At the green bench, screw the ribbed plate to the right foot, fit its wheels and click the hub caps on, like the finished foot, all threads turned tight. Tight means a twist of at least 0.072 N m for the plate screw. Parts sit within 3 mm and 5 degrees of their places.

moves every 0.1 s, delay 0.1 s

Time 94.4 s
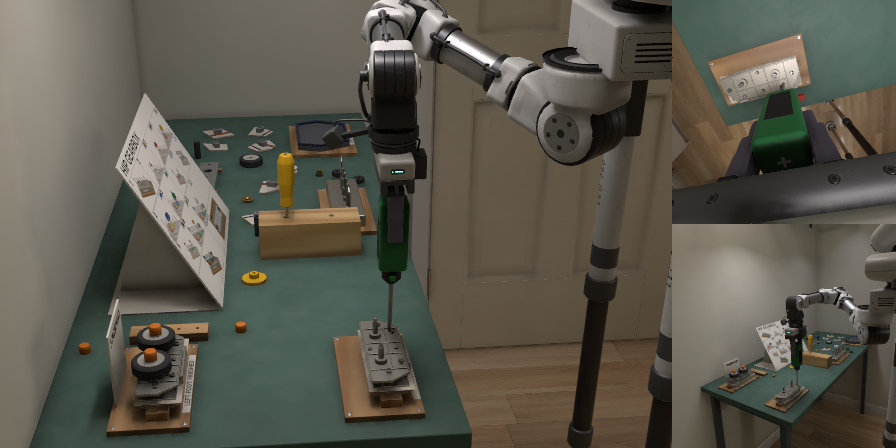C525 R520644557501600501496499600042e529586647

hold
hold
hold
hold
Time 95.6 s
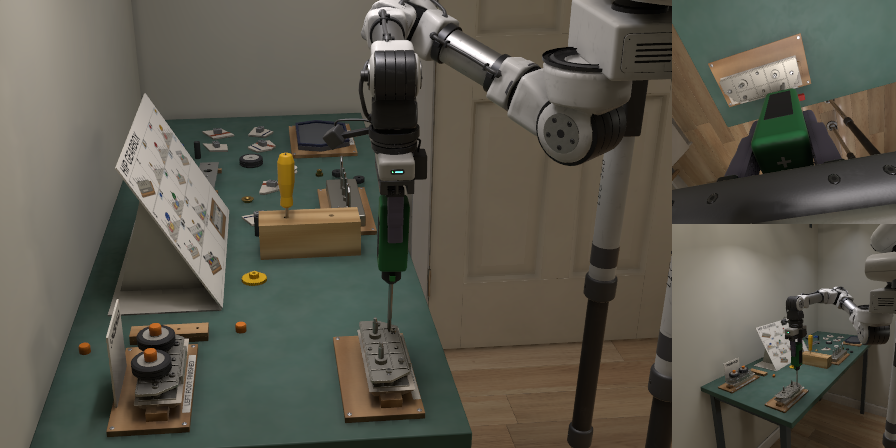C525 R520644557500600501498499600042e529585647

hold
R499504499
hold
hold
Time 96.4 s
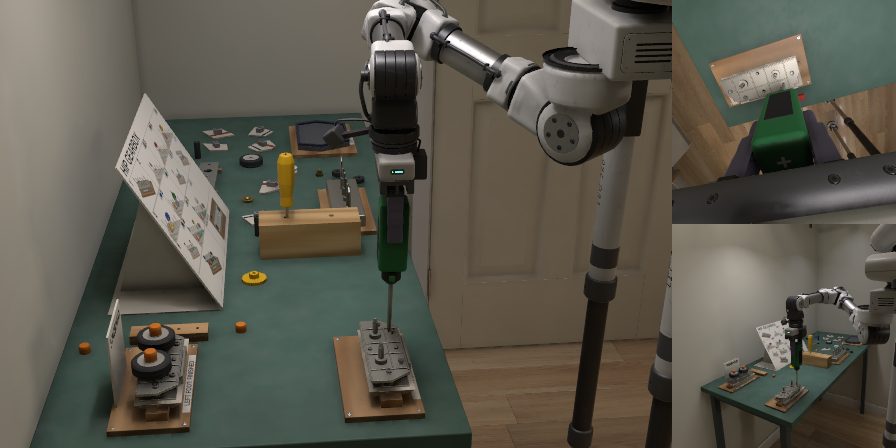C525 R520644557500600501499499600042e529585647

hold
hold
R500505499
hold
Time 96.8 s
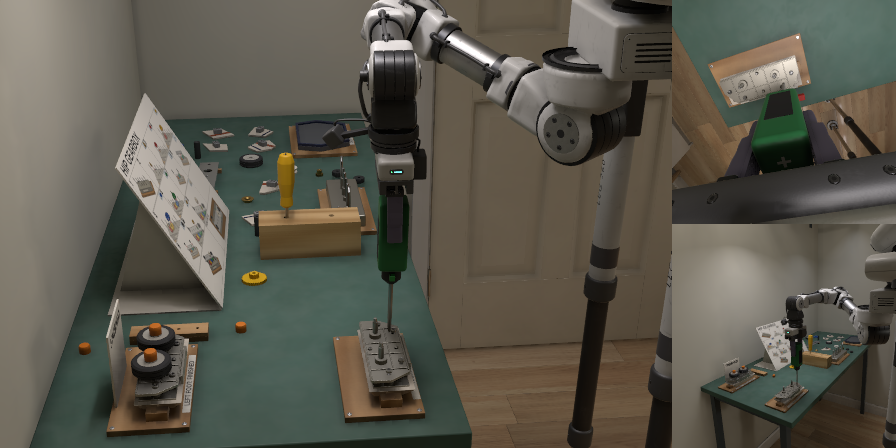C525 R520644557501600501499499600042e529585647

R499504499
hold
R499504499498501501500
hold
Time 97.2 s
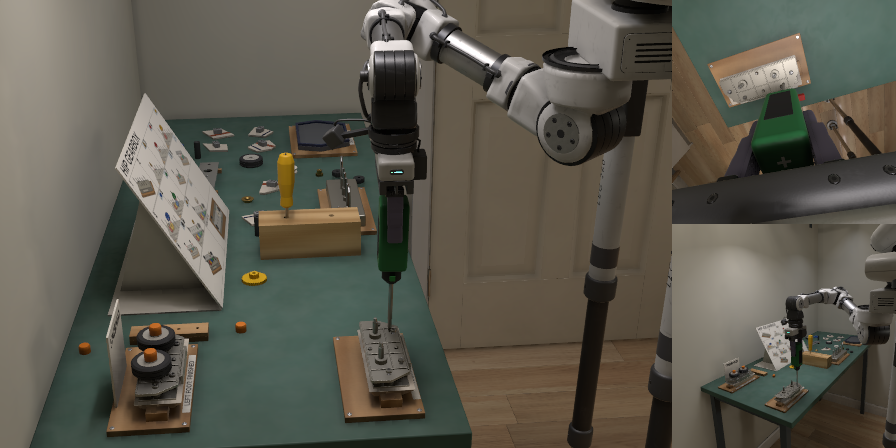C525 R520644557501600502499498600042e528585646

R499505499
hold
R499504499
hold
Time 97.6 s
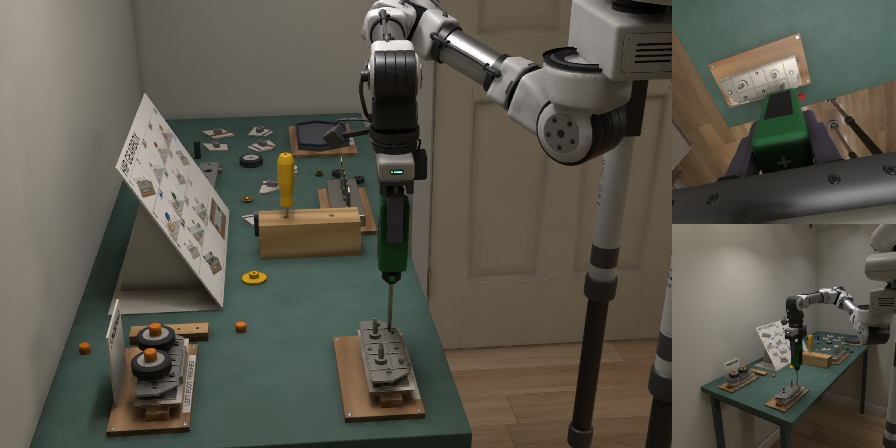C525 R520644557501600501500499600042e529585646

hold
hold
hold
R499505499498501500500
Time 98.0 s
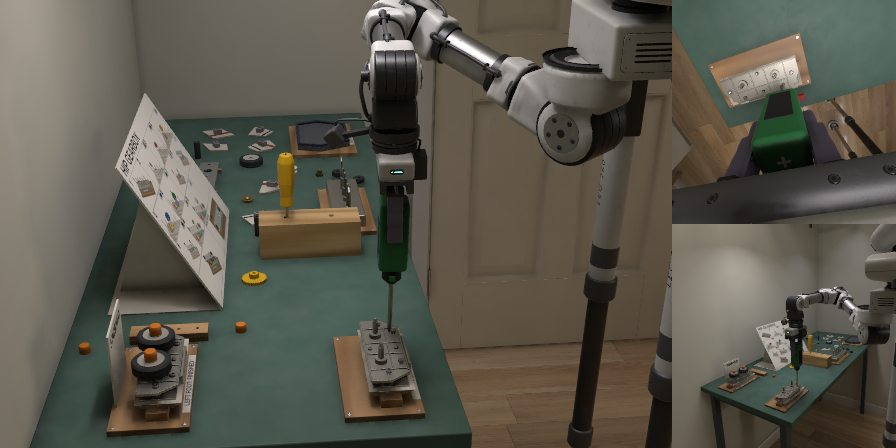C525 R520644557500600501500499600042e529585647

hold
R499504499
hold
hold
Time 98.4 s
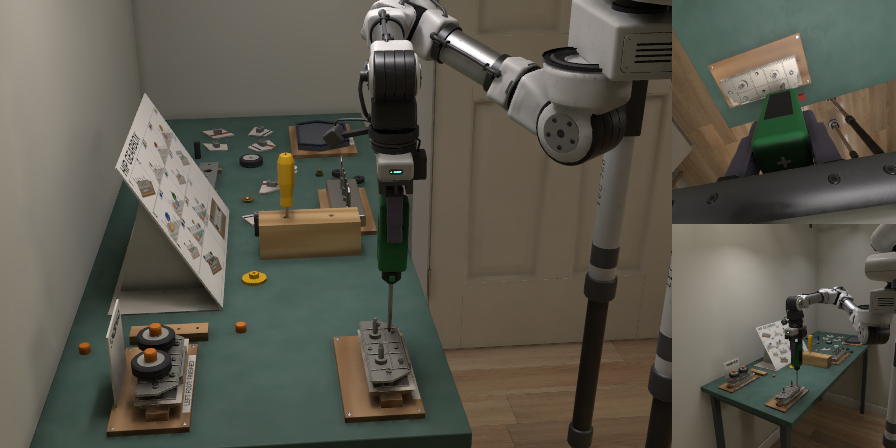C525 R520644557501600501501499600042e529585647

hold
hold
R499505499
R499505499499501501500
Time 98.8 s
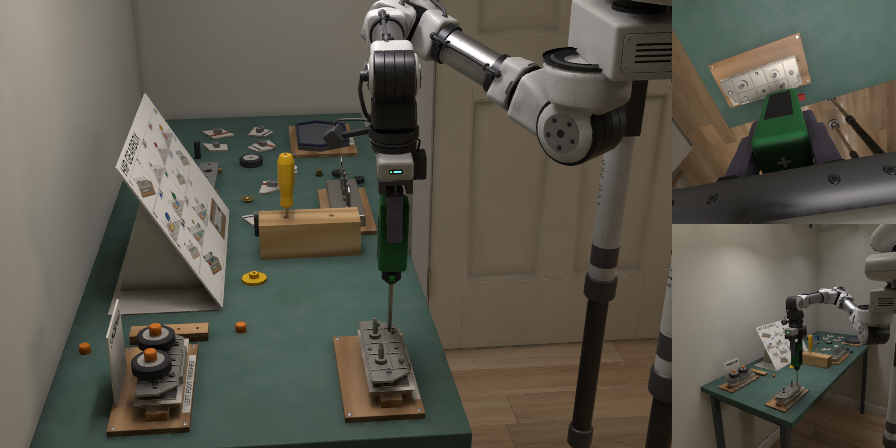C525 R520644557501600501501499600042e529585647

hold
R499504499
hold
hold
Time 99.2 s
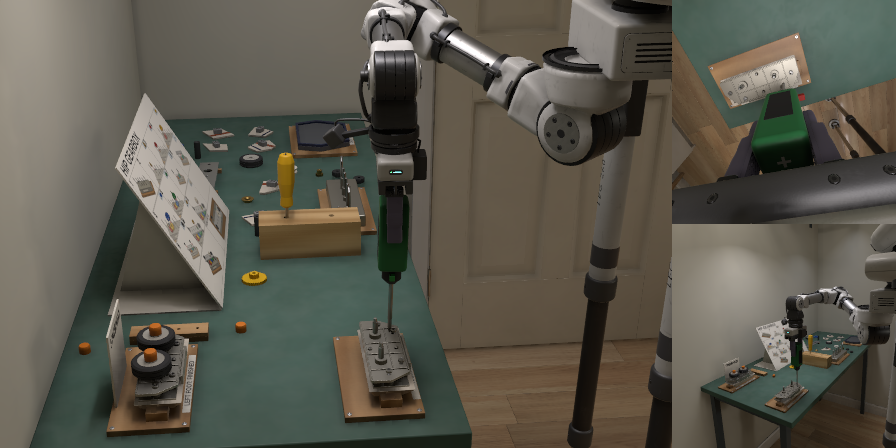C525 R520644557501600502502498600042e529585646

hold
hold
R499498499
R499493499498499501500
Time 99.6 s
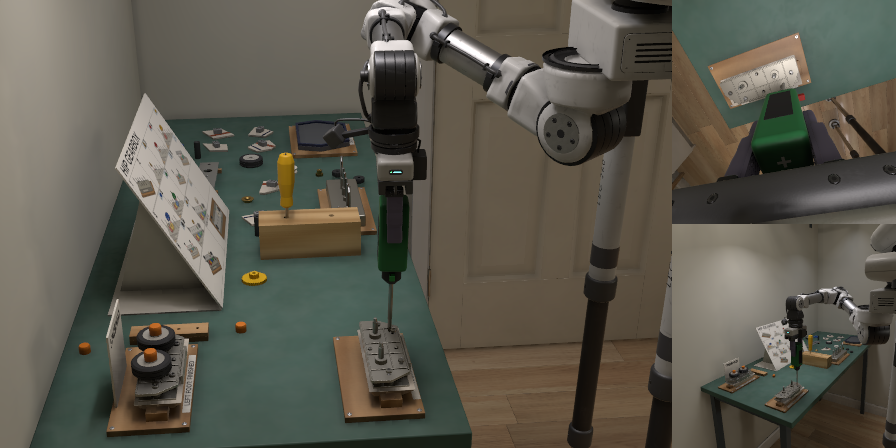C525 R520644557501600501502499600042e529585646

R500489500499497500500
R501488501500495500500
R500494500500495500500
R499500500500496500500
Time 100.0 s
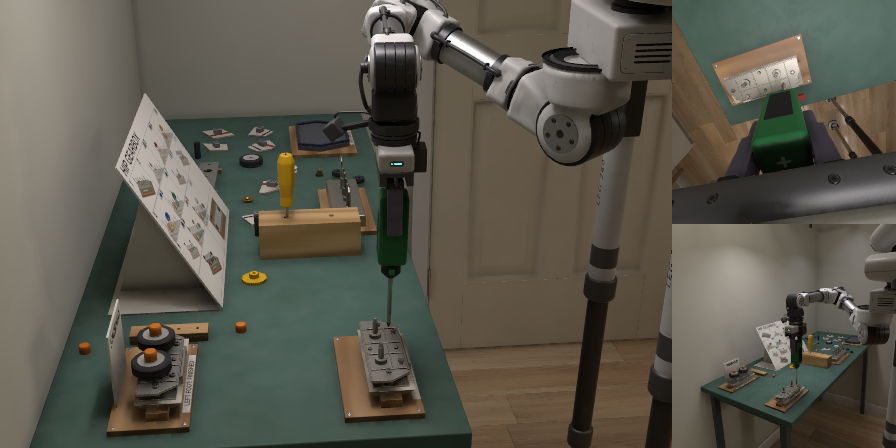C525 R520641557500600500498500600042e529585647

R500503500
hold
hold
hold
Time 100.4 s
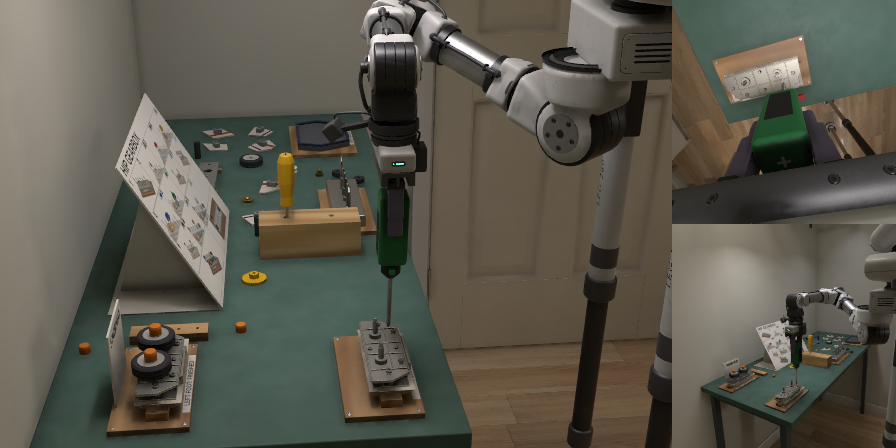C525 R520642557500600500495500600042e529586647

R500500500
R500502500
R500504499
R500505499
R500505500
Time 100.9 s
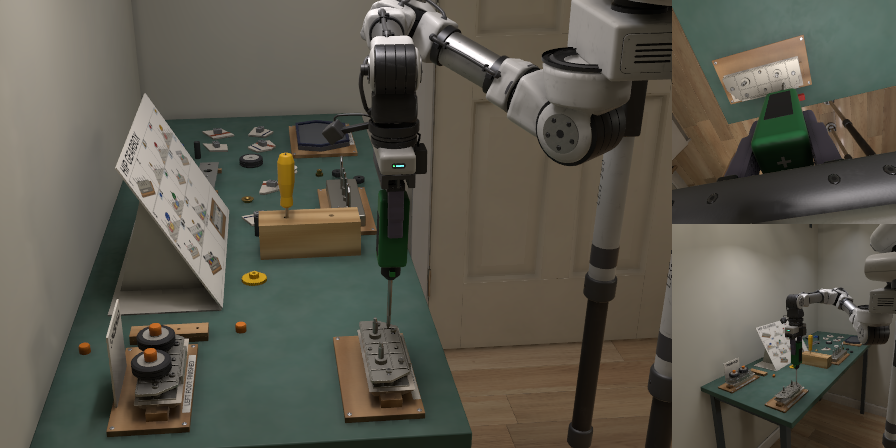C525 R520643557500600500495500600042e528587647

R501505501
R501504500500501500500
R500505500
hold
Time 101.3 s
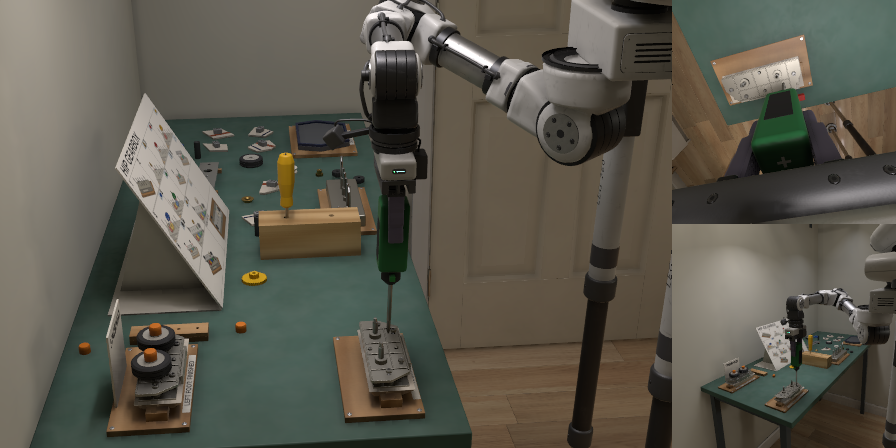C525 R520644557500600500495500600042e528587647

hold
hold
R500504500
hold
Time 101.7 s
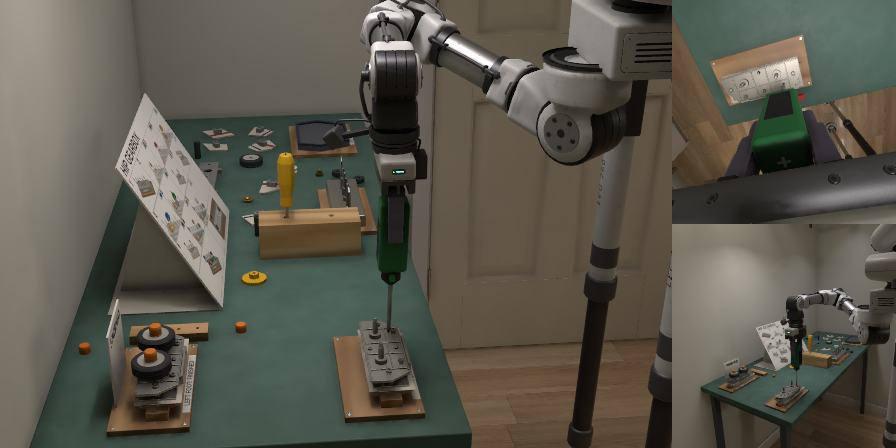C525 R520644557500600501495499600042e528587647

hold
hold
R500504499499501500500
hold
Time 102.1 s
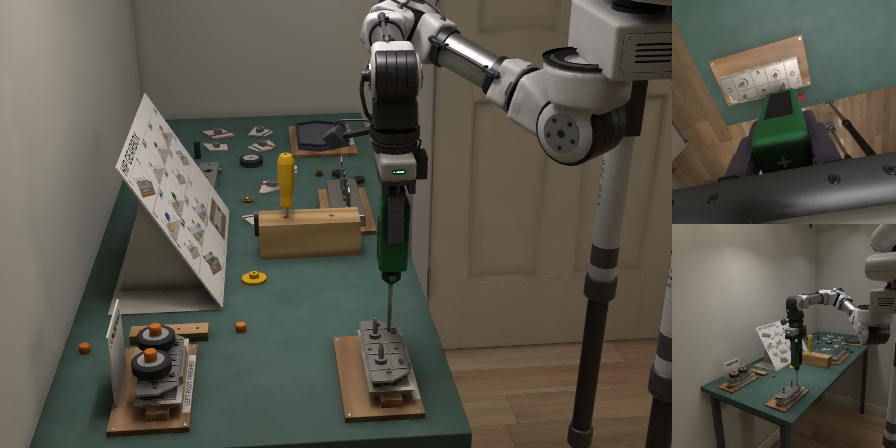C525 R520644557500600501495499600042e528587647

hold
hold
hold
hold
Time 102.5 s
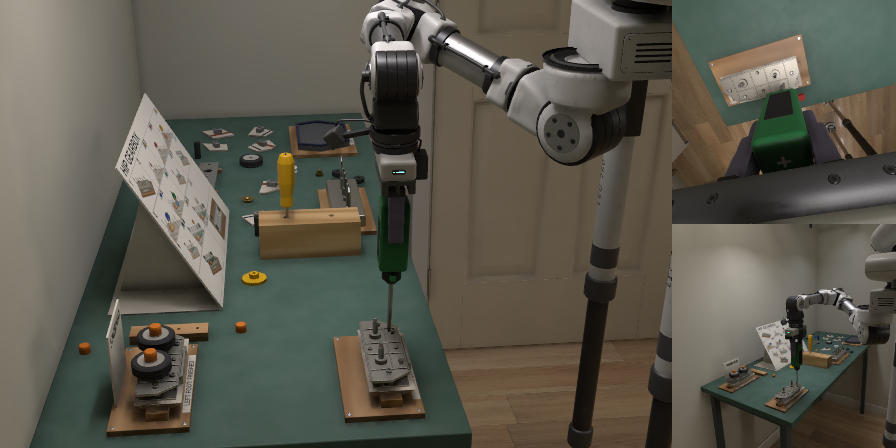C525 R521644557500600502496498600042e528587646

hold
R499505499
R499504499498501500500
hold
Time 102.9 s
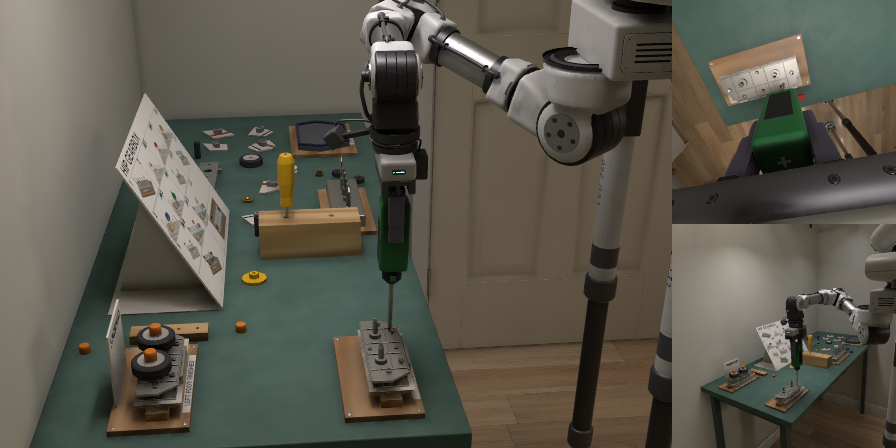C525 R521644557500600502496498600042e528587646

hold
hold
hold
hold
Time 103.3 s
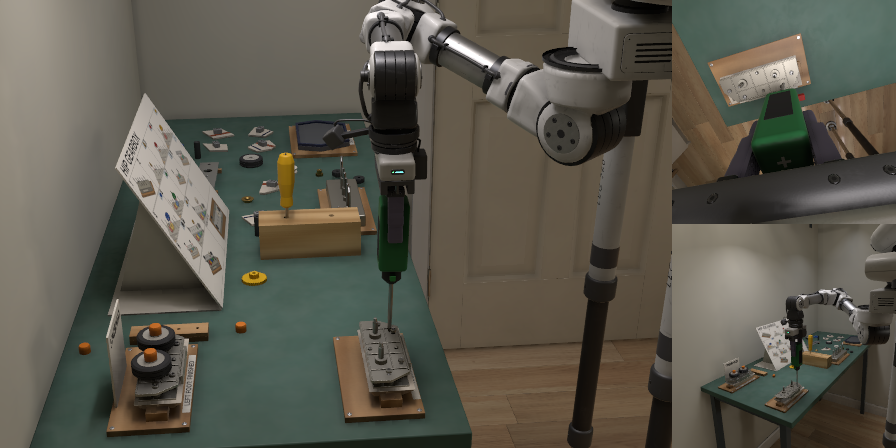C525 R520644557501600501497499600042e528587647

hold
hold
hold
hold
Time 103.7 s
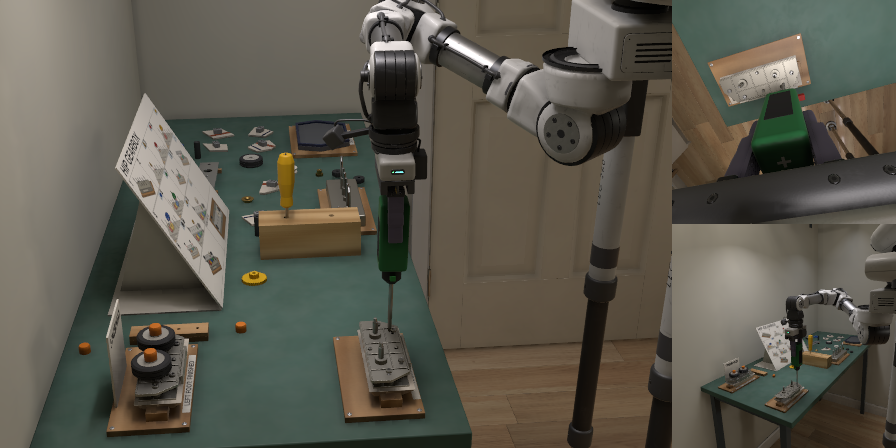C525 R520644557501600501497499600042e528587647

R499505499498501501500
hold
R499504498
R499504498
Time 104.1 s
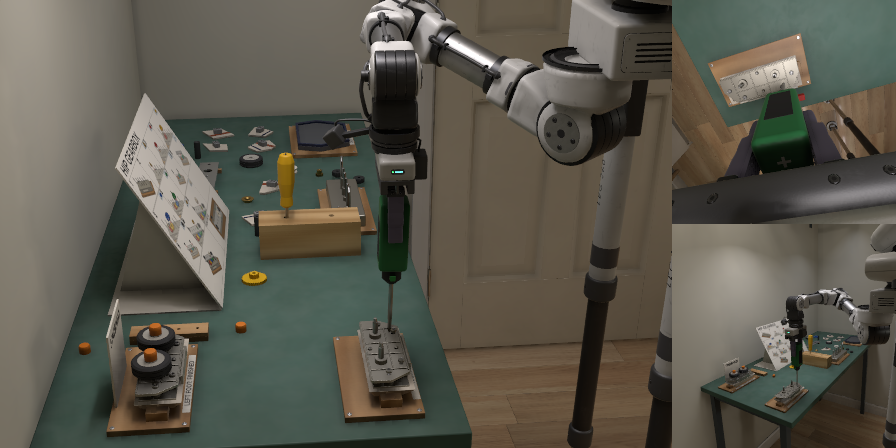C525 R520644557500600501498499600042e528587647

hold
hold
hold
hold
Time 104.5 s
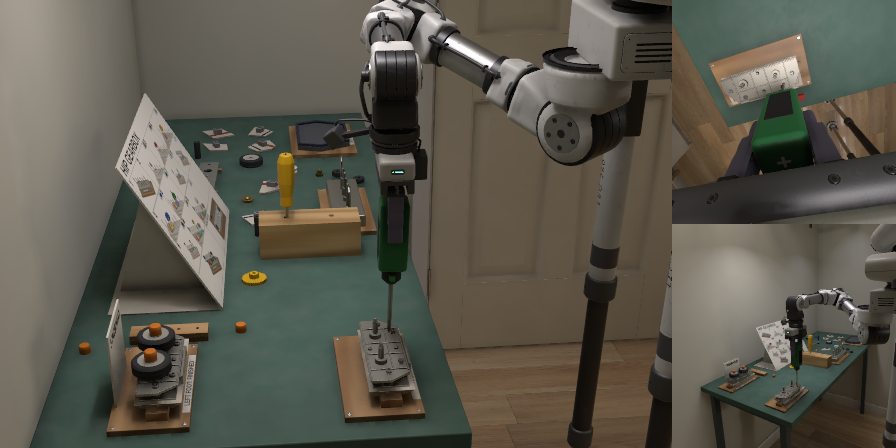C525 R520644557500600501498499600042e528587647

R499505499499501500500
hold
R500504499
hold
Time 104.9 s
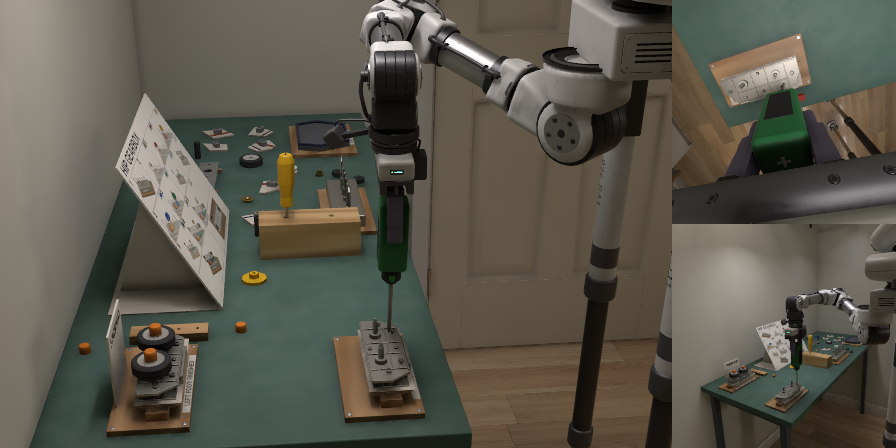C525 R520644557501600501499499600042e528587646

hold
hold
hold
hold
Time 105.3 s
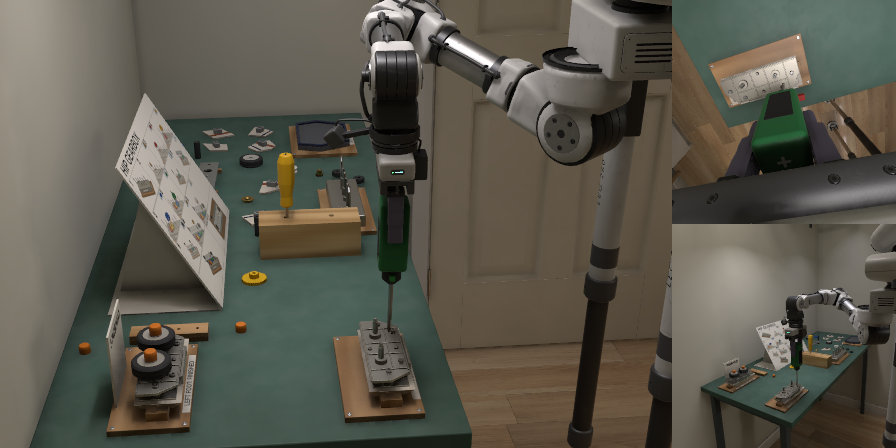C525 R520644557500600501499499600042e528587646

R499505499
R499504499498501500500
hold
hold
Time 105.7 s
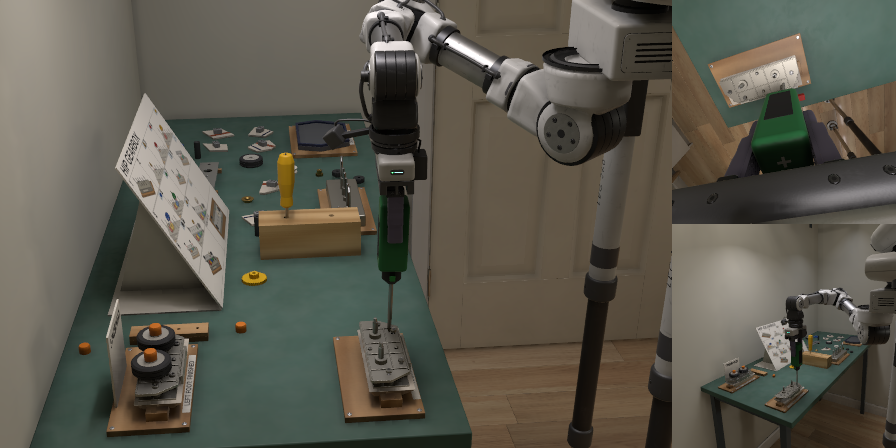C525 R520644557501600502499498600042e528587646

hold
hold
hold
R500505499
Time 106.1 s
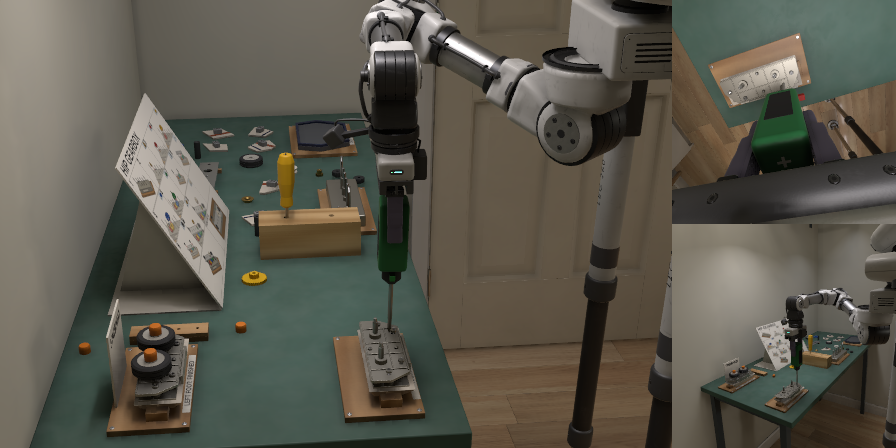C525 R520644557501600501500499600042e528587646

hold
R499504499
hold
R499504499498501500500
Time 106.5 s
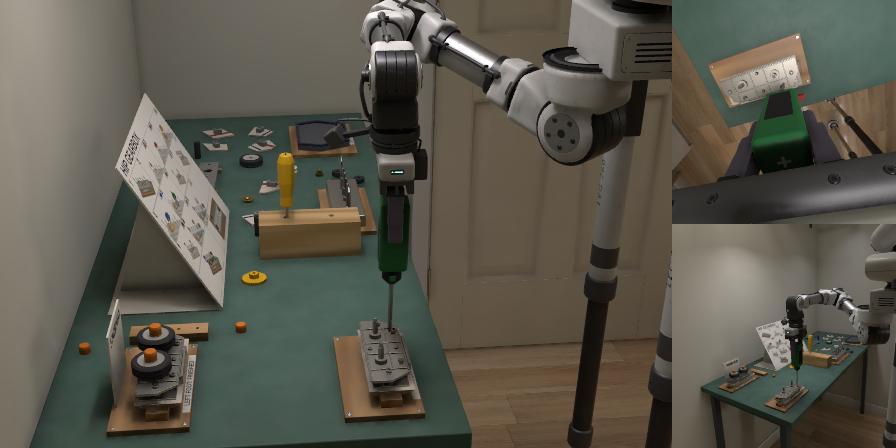C525 R521644557500600501500499600042e528587647

hold
hold
hold
hold
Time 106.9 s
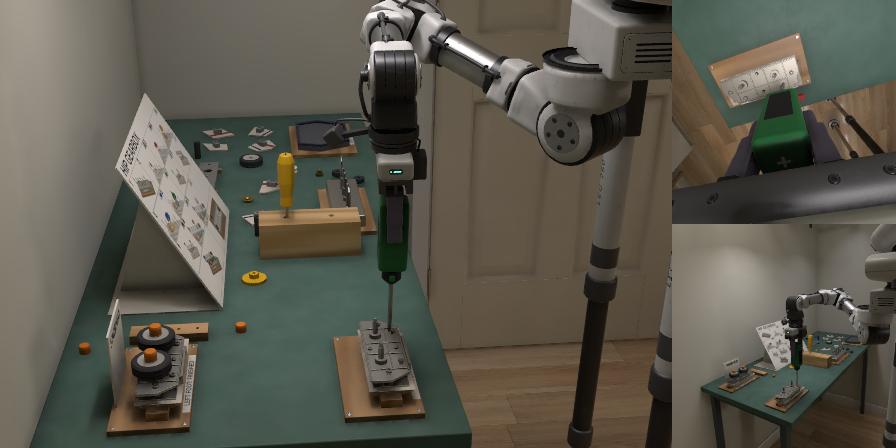C525 R520644557501600501501499600042e528587647

hold
hold
hold
R500505498499501501500
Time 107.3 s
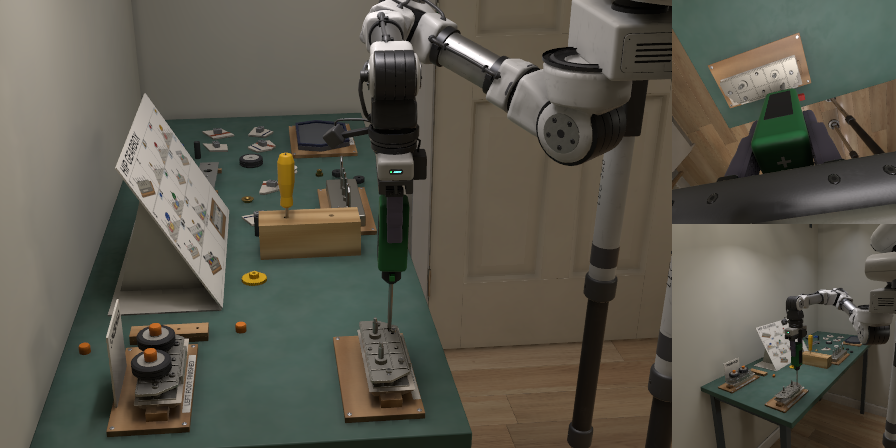C525 R520644557501600501501499600042e528587647

hold
R499504499
hold
hold
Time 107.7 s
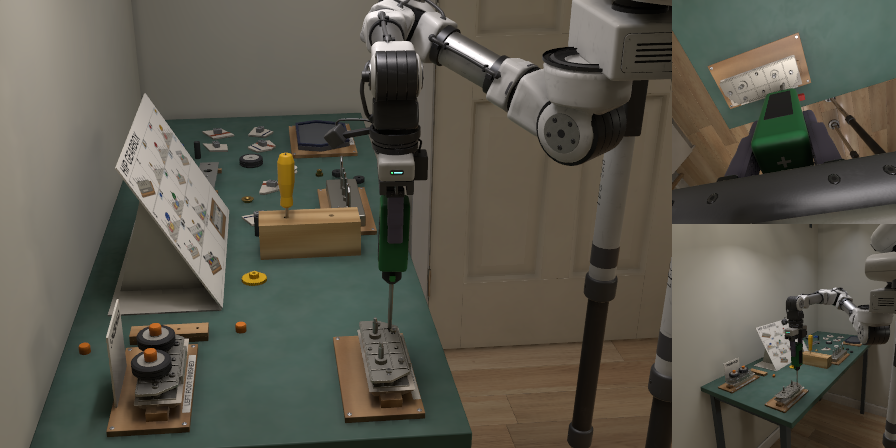C525 R521644557500600502502498600042e528587646

hold
hold
hold
R499505499
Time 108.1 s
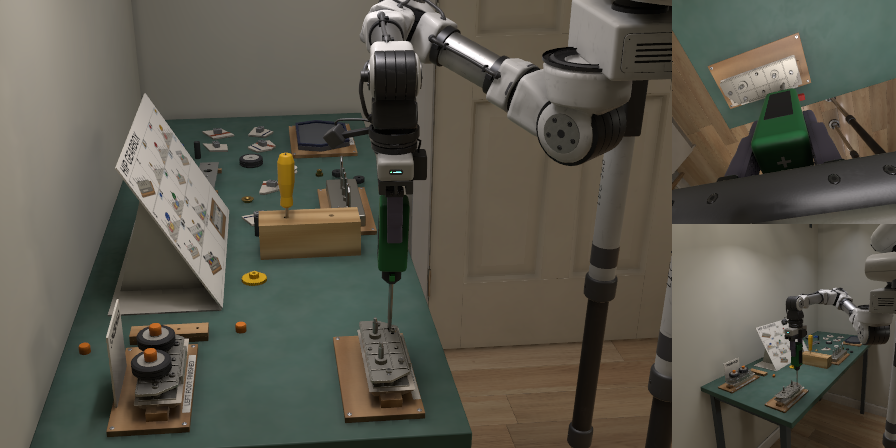C525 R520644557501600502502498600042e528587646

R499505499498501501500
R499504499
hold
hold
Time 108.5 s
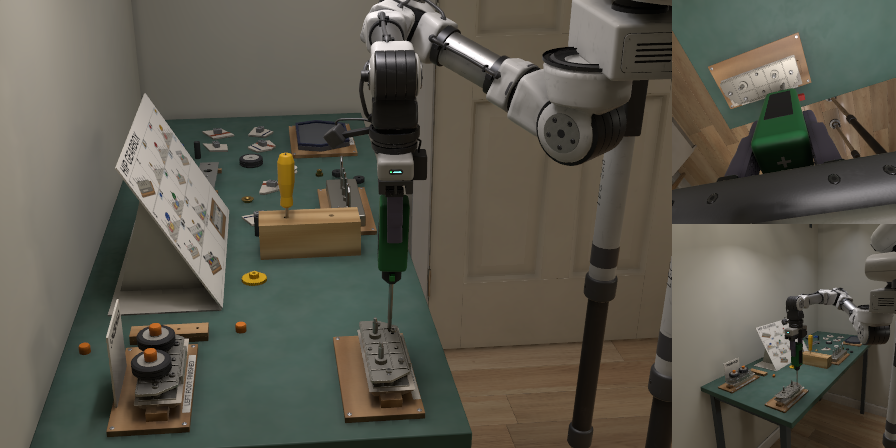C525 R520644557500600501502499600042e528587647

hold
hold
hold
R499498499
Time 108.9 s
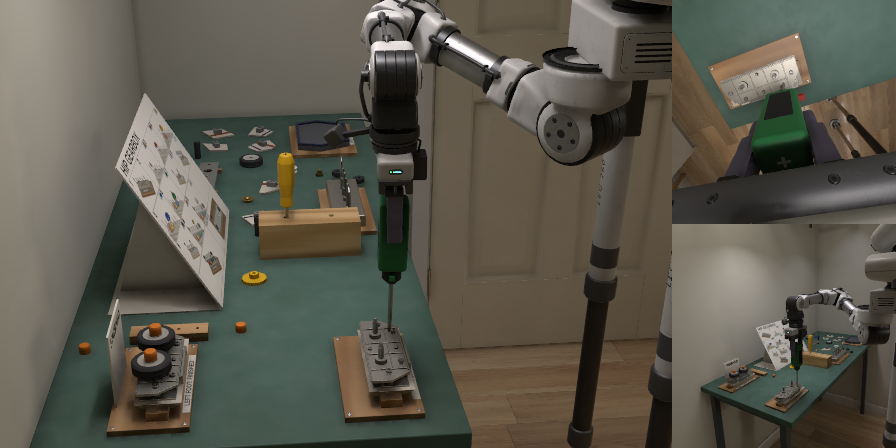C525 R520644557500600501502499600042e528587647

R499492499499499500500
R500488499499497500500
R500488499500494500500
R500495499500494500500
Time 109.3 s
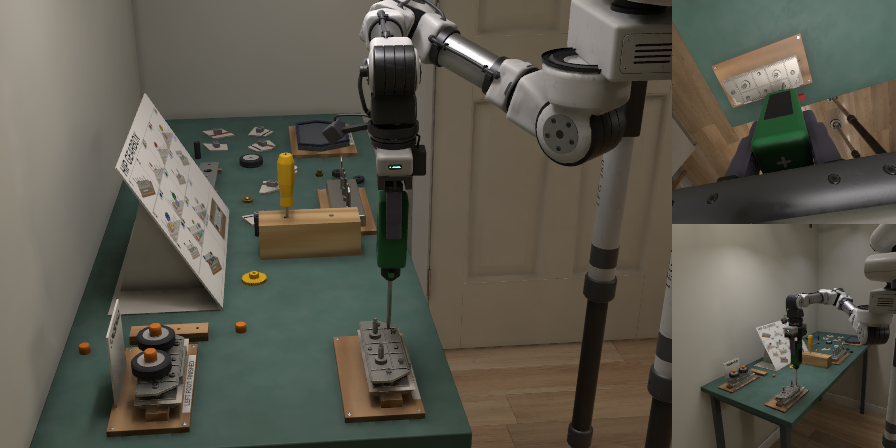C525 R520642557500600500501500600042e528587647

R499501500500496500500
hold
hold
hold
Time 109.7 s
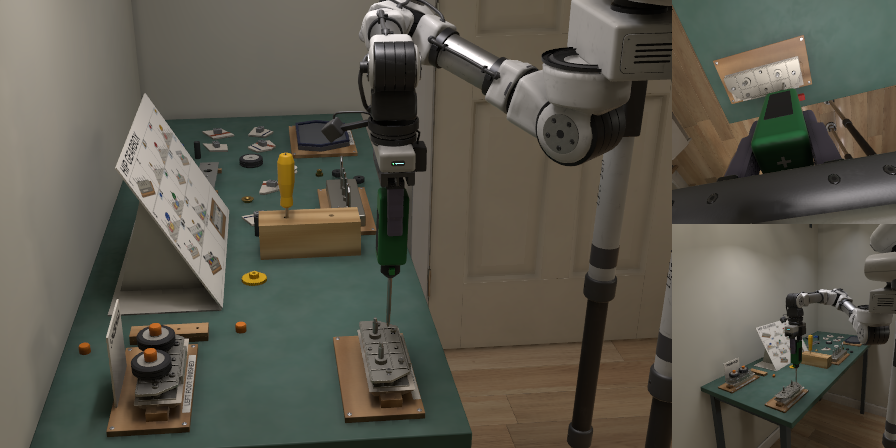C525 R520642557500600500495500600042e528588647

hold
R501502500
R501504500
R501505500
R501504500
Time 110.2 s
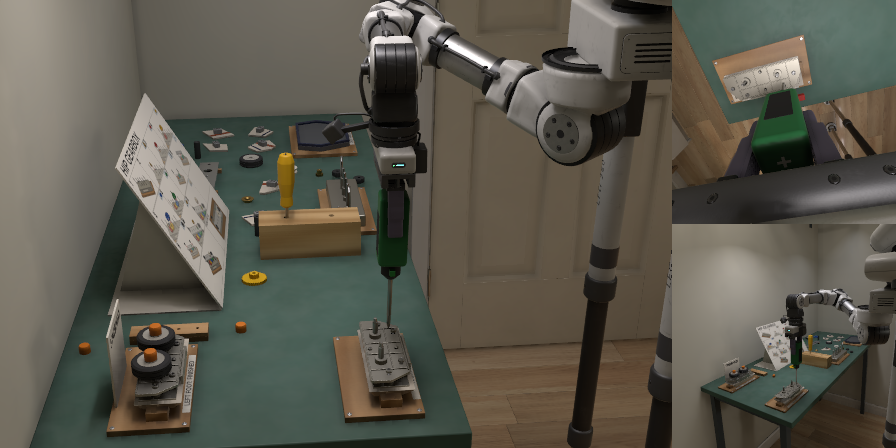C525 R520642557500600500495500600042e528588647

R501504500
R500505500
R500505500500501500500
R500506500
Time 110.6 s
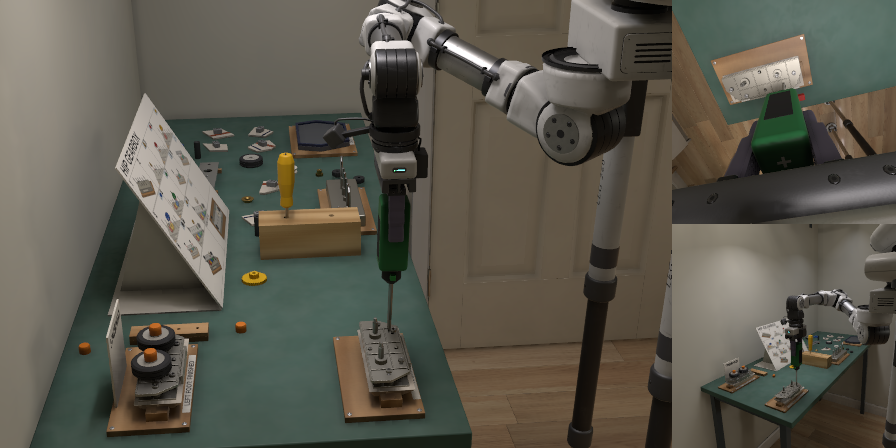C525 R520644557500600500495500600042e527589647

hold
R499505499
hold
R498504498
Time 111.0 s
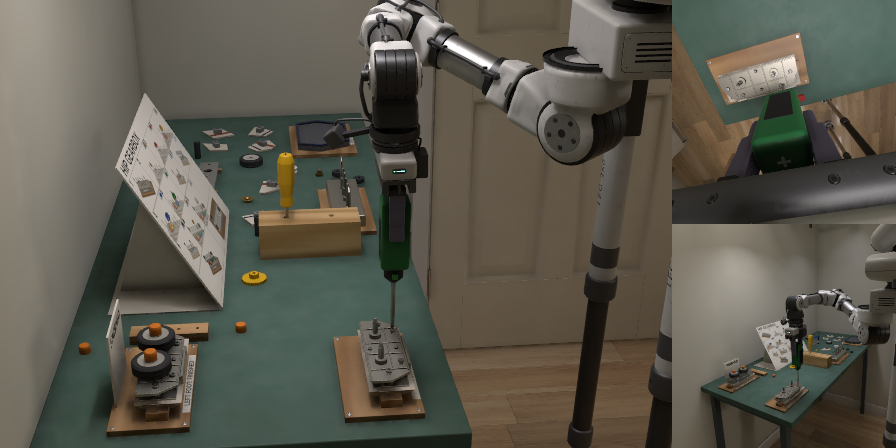C525 R521644557502600503496498600042e527588646

hold
hold
hold
R499504500500501502500
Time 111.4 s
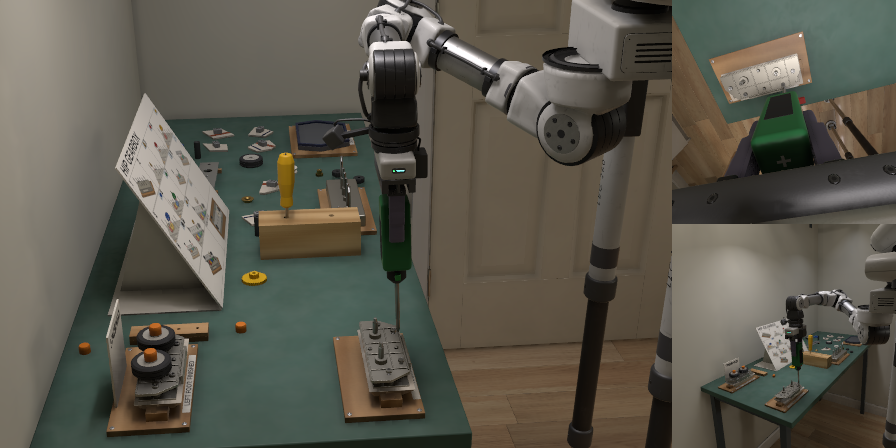C525 R521644557502600500496500600042e527589647

hold
hold
hold
R499505501501500501500
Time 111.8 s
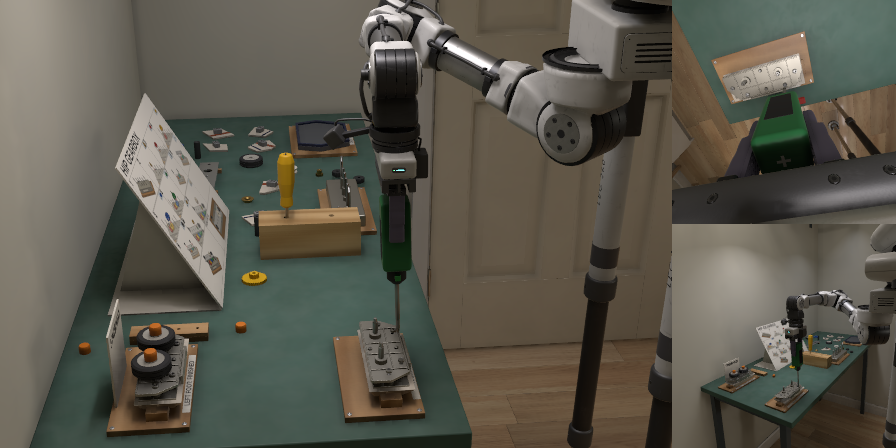C525 R521644557501600499497501600042e527590647

hold
hold
R499503502
hold
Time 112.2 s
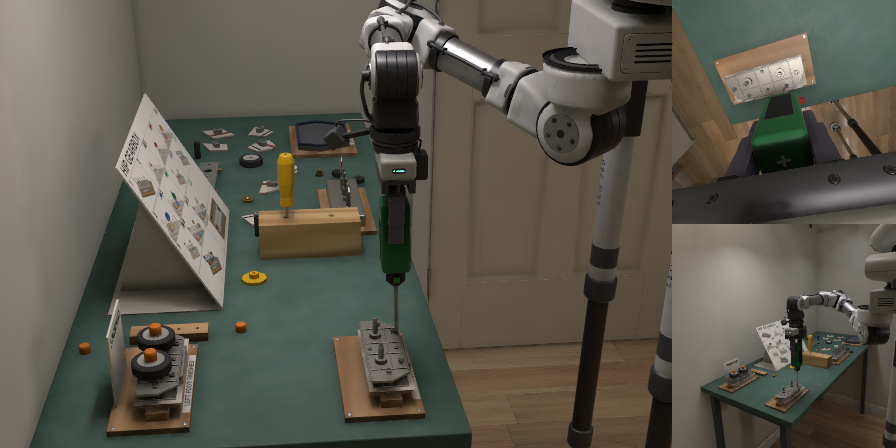C525 R521645556500600498496502600042e528590648

R500504502502501500500
hold
hold
hold
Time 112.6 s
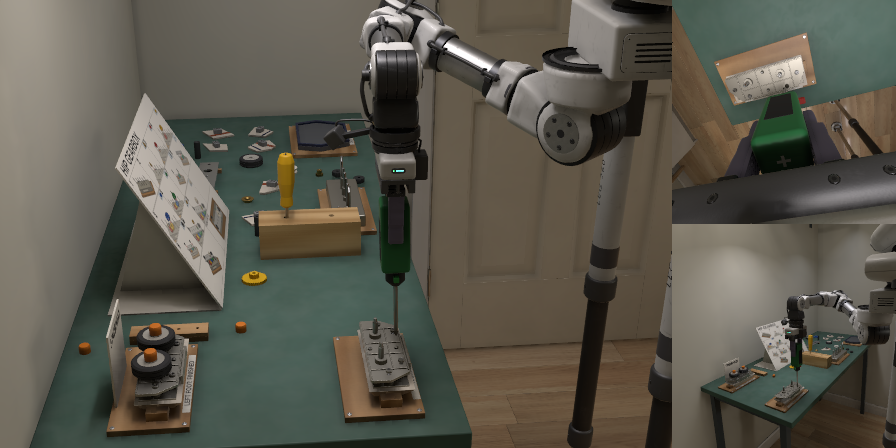C525 R521645556500600497497503600042e528590648

R500505502
hold
hold
R501504503503501499500
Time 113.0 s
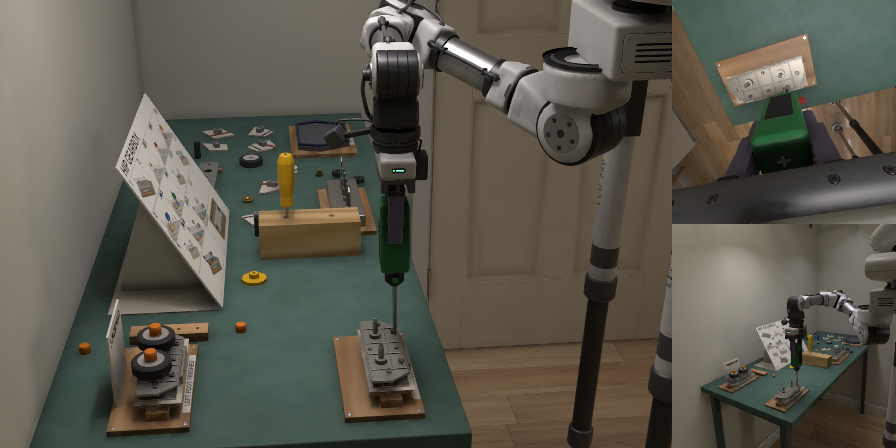C525 R520645556499600497497503600042e528590648

hold
R501505503
hold
hold
